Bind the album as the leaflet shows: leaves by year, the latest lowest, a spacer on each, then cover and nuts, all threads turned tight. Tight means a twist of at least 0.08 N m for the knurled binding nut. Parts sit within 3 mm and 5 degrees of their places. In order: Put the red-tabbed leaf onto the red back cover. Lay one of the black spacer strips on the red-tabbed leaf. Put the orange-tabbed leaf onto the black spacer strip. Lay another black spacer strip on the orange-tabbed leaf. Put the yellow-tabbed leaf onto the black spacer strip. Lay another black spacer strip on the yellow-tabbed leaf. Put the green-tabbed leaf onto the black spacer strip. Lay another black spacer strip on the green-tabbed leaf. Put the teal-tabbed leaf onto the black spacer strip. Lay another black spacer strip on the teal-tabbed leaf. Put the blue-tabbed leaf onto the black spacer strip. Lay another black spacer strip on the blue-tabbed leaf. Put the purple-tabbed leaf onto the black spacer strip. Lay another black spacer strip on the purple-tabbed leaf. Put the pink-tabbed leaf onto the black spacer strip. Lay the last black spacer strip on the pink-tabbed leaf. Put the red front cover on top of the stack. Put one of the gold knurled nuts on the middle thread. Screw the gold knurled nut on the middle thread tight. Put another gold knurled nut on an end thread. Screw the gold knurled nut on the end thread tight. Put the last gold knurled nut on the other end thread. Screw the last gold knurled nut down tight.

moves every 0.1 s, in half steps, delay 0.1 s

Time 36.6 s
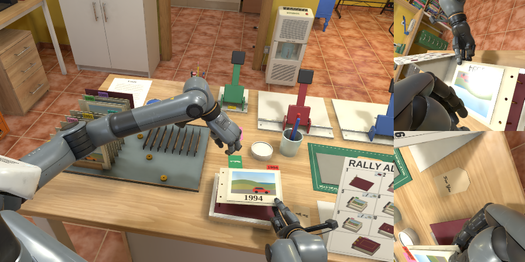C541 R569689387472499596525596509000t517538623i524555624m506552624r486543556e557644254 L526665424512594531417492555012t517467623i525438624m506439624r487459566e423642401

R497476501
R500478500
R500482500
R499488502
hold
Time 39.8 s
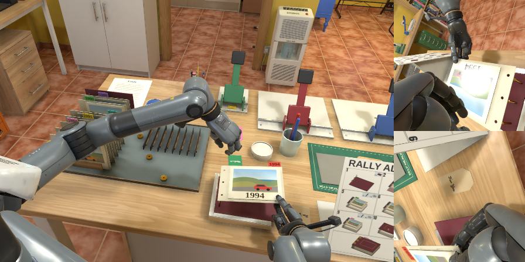C541 R570686387472498596526596510000t517538623i524554624m506552624r486543556e557640254 L526665424512594531417492555012t517467623i525438624m506439624r487459566e423642401

R500508500
R500512500503500499500
R500512500
R500514500
R498514499
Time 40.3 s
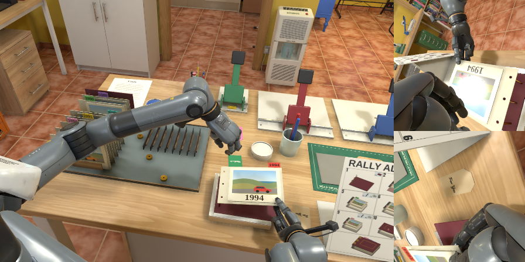C541 R570689387471495596528595513000t517538623i524554624m506552624r486543556e557643253 L526665424512594531417492555012t517467623i525438624m506439624r487459566e423642401

R498516499
R500514500
R500508500
hold
hold
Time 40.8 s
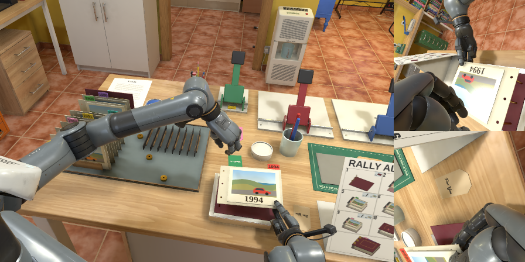C541 R570693387471495596528595513000t517538623i524555624m506552624r486543556e556646254 L526665424512594531417492555012t517467623i525438624m506439624r487459566e423642401

hold
R500494500
R499488502
R499484502
R500486500
R500498500
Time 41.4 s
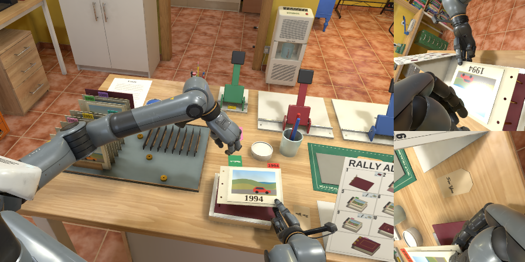C541 R570690388472495596528595513000t517538623i524555624m506552624r486543556e556645254 L526665424512594531417492555012t517467623i525438624m506439624r487459566e423642401

R500508500
R500512500
R500512500
Ri499483492
hold
